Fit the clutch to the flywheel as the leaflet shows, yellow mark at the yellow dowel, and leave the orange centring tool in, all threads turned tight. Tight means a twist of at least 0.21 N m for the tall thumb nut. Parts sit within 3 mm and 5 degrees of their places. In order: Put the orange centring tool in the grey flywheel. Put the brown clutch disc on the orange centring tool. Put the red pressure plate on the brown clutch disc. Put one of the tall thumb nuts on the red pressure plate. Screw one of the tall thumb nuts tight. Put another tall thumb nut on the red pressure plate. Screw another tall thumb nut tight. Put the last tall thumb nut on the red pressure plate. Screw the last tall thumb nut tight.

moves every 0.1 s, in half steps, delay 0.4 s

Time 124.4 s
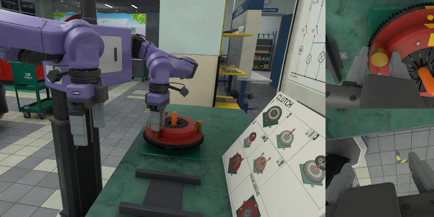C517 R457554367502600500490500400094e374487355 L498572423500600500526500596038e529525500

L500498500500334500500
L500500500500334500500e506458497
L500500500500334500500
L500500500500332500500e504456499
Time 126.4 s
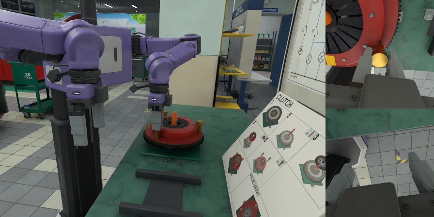C517 R457554367502600500490500400094e374487355 L498572423500600500465500406027e531499498

L501500501500668500500e497548506
L501500501500668500500e496546504
L501500501500668500500e494546503
L501500501500668500500e492546500
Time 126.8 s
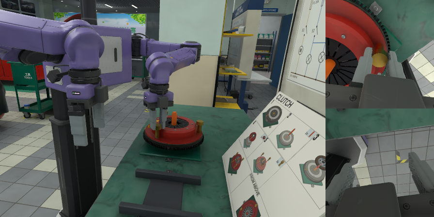C517 R457554367502600500490500400094e374487355 L498572423500600499405500468026e532507499

L501500501500668500500
L501500501500668500500e490544501
L503500500500668500500e489544500
L503500500500668500500e487546501
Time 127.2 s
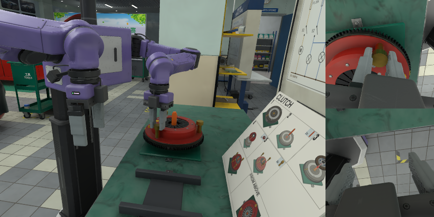C517 R457554367502600500490500400094e374487355 L497572423500600500416500554026e532514500

L503500500500668500500e486544500
L503500500500668500500e484544498
L503500500500666500500
L503500500499666499500e483544500
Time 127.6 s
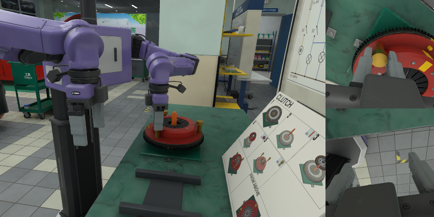C517 R457554367502600500490500400094e374487355 L497572423499600500490500599026e530521500

L503500500499668499500e480546500
L503500500500668500500e477548500
L501500499500668500500
L501500499500660500500e476544498
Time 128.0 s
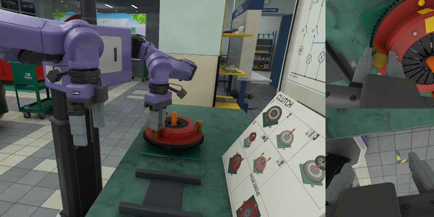C517 R457554367502600500490500400094e374487355 L497572423500600501563500578026e528528500

L501500499500618500500
L501500499500570500500
hold
hold
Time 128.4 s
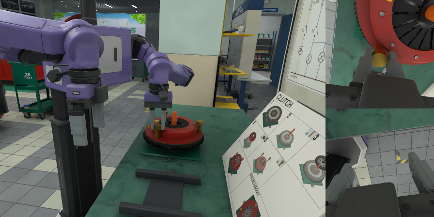C517 R457554367502600500490500400094e374487355 L498572423500600501599500488026e525535500

hold
hold
L501500499499450501512e507488501
L501500499499400501500e514474500
